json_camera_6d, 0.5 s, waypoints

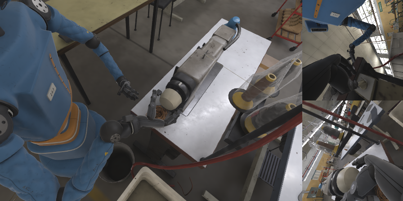R 58 9 555, 48 -77 42, 77 60 21, 96, tips 17 -13 122, 29 106 123, 6 107 125, -18 107 121. L -95 -18 893, 79 57 -25, 29 1 96, 19, tips 16 -30 123, 25 -64 124, 6 -68 125, -14 -61 121. Camera 1442, 9 -50 -86
{"right": {"position": [0.058, 0.009, 0.555], "rotation": [0.414, -0.222, -0.883, 0.771, 0.601, 0.211], "gripper": 0.096, "thumb": [0.017, -0.013, 0.122], "index": [0.029, 0.106, 0.123], "middle": [0.006, 0.107, 0.125], "ring": [-0.018, 0.107, 0.121]}, "left": {"position": [-0.095, -0.018, 0.893], "rotation": [-0.544, 0.824, 0.158, 0.293, 0.010, 0.956], "gripper": 0.019, "thumb": [0.016, -0.030, 0.123], "index": [0.025, -0.064, 0.124], "middle": [0.006, -0.068, 0.125], "ring": [-0.014, -0.061, 0.121]}}

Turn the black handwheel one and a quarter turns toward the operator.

{"right": {"position": [0.067, -0.001, 0.561], "rotation": [0.414, -0.221, -0.883, 0.771, 0.601, 0.210], "gripper": 0.096, "thumb": [0.017, -0.013, 0.122], "index": [0.029, 0.106, 0.124], "middle": [0.006, 0.107, 0.125], "ring": [-0.018, 0.107, 0.121]}, "left": {"position": [-0.110, -0.029, 0.897], "rotation": [-0.544, 0.824, 0.159, 0.296, 0.011, 0.955], "gripper": 0.030, "thumb": [0.017, -0.024, 0.124], "index": [0.026, -0.070, 0.125], "middle": [0.006, -0.070, 0.125], "ring": [-0.015, -0.070, 0.121]}}
